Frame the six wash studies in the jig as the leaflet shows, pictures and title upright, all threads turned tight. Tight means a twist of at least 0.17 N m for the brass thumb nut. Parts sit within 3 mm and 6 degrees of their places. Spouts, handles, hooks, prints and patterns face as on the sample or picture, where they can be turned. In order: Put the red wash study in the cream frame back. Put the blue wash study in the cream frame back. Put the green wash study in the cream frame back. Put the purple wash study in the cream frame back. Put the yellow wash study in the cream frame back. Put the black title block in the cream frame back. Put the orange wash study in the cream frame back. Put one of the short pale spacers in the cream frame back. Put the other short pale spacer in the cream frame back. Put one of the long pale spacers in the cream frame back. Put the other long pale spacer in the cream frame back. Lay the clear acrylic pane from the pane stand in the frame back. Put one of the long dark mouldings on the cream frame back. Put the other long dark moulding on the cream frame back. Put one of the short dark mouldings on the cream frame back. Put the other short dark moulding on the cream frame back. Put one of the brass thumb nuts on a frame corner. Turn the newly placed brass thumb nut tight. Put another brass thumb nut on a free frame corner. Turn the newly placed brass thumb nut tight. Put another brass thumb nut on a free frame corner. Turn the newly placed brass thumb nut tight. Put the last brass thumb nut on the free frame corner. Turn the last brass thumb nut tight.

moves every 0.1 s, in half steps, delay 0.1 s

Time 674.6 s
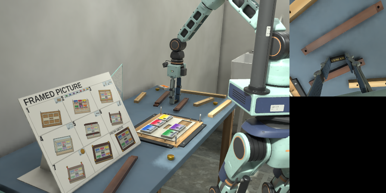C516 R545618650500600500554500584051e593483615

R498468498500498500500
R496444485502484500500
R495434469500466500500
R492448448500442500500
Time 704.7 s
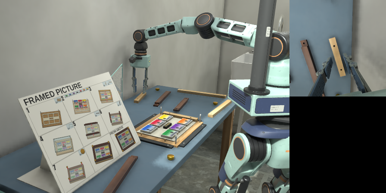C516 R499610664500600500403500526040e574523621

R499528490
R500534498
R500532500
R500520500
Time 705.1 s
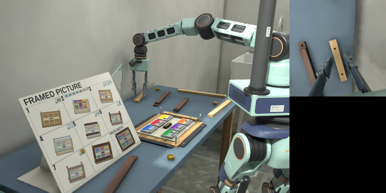C516 R499617662500600500403500525040e573525621

R500510500
R500504500
hold
R500500500500500500472
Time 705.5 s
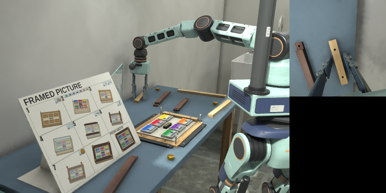C516 R499618662500600500403500525040e573526621

hold
hold
hold
hold
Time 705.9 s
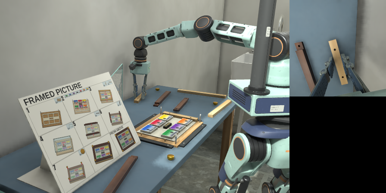C516 R499618662500600500403500525024e573526621

hold
hold
hold
R500484500
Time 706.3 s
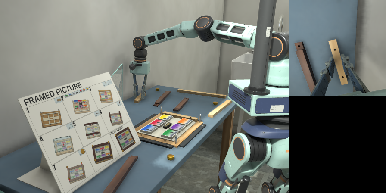C516 R499618662500600500403500525023e573526621

R501466496
R507438483500494500500
R512422463500488500500
R522428436500480500500e546408507
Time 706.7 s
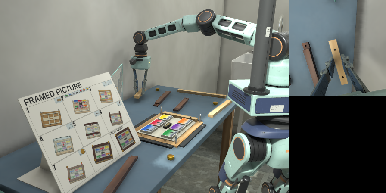C516 R500607658500600501402500521023e577514622

R530448407500470500500e552406504
R535474390500466498500e543420496
R536490380498466498500e532434489
R533500375498464498500
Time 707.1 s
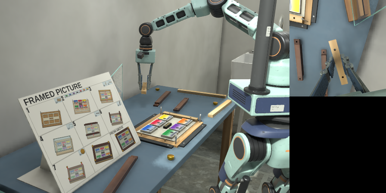C516 R507600636500600502400500497023e587496621

R531500373498464498500
R529500373498464498500
R527500373498464498500
R523500374498466500500
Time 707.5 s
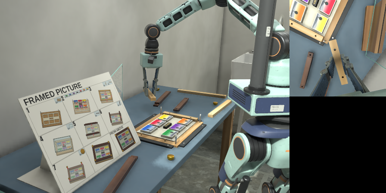C516 R513600608501600502405501470023e588485614

R519498371498466500500
R517500371498464498500e478488470
R513500371498464498500
R509500374498464500500
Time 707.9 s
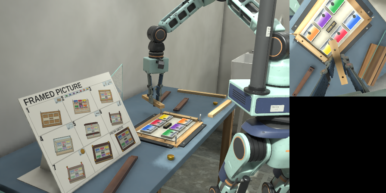C516 R517600580501600501416502446023e584481607

R507498372498464500500
R505500373500466500500
R500502375500466500500
R500512379498466500500
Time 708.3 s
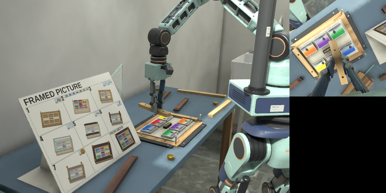C516 R517600553501600502433502426023e575481596

R499524387498468500500e444532455
R495540412500474500500
R495550439500480500500
R497544467498490500500
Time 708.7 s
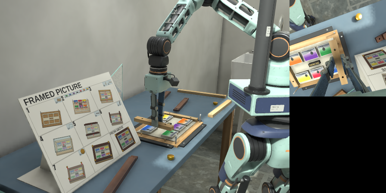C516 R516608533501600502450503414023e563489587

R500528488498496502500
R500514498
hold
hold
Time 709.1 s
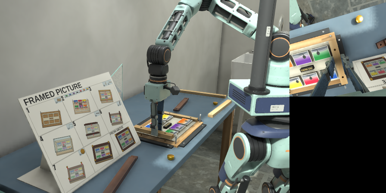C516 R516612531500600501451501413023e561491586

hold
R502500500500500498500
R502504500498500498500
R500508500498498498500
R500510502
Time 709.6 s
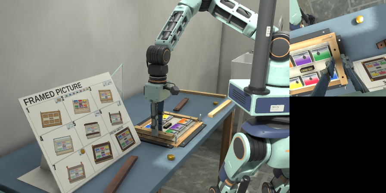C516 R516613531502600501452502412023e560492586

R500510500
R500510500
R500512500
R500512500
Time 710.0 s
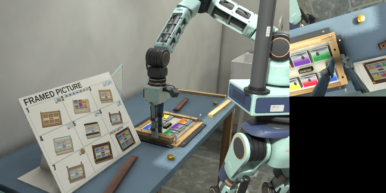C516 R516615531502600501452502412023e560493586

R500500500
hold
hold
hold
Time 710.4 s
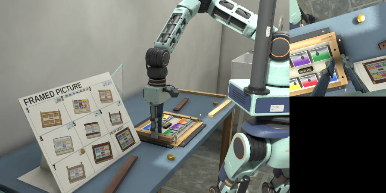C516 R516615531502600501452502412023e560493586

hold
hold
R502498500
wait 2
R500504500
R500510500
R500500500
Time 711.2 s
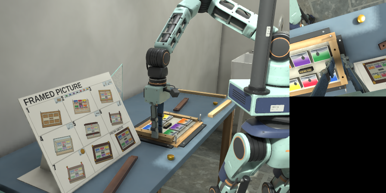C516 R516615531502600501452502412023e560493586

hold
hold
hold
hold
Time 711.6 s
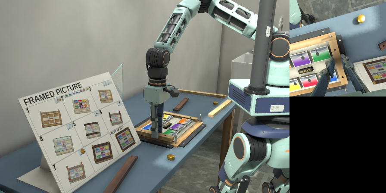C516 R516615531502600501452502412023e560493586

hold
R502500500500500500510
hold
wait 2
R500502502
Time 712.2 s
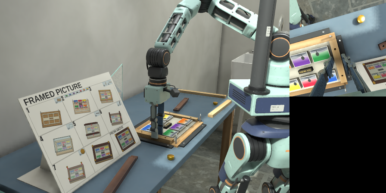C516 R517615531502600501452502412033e560493586

R498502502500500500491
R495500503
R493500503
R493502505
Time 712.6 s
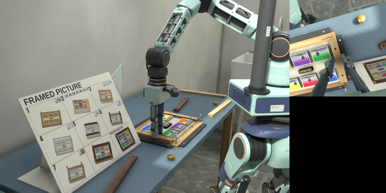C516 R516615532502600501452502412025e560493586

R491502505
R489502506
R489502506
R493502503
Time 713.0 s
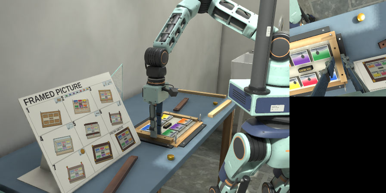C516 R515615532502600501452502412024e560494587

hold
hold
R500502500
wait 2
R500502500500500500508
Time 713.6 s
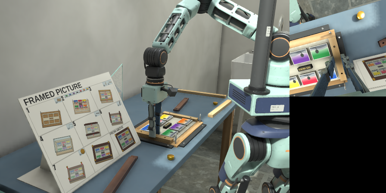C516 R514615533502600501452502412024e560494587

hold
hold
hold
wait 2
R500486500
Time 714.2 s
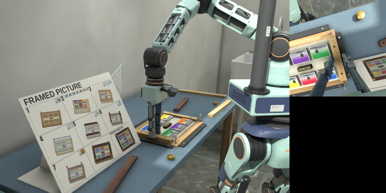C516 R514615533502600501452502412032e560494587

R503468505500502500500
R511448522500510500500
R522438540500518500503
R537450566500526500500
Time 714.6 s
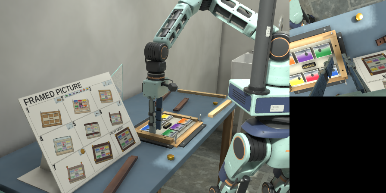C516 R516607536502600501448501415032e566486590

R552474587500536498500
R562490600500540498500
R567498605502542500500
R571502606502542500500
